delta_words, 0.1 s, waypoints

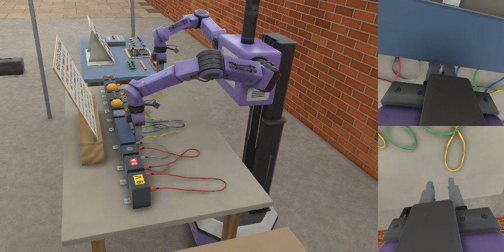R -129 622 1754, 0 100 0, -30 0 95, 30. L -181 726 1235, 4 100 1, -30 0 95, 11. Base. Camera 1569, 2 47 88, 100 -5 0

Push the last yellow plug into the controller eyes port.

R right 1 ccw 1 L left 6 near 2 tipleft 1 close 11 B500500500
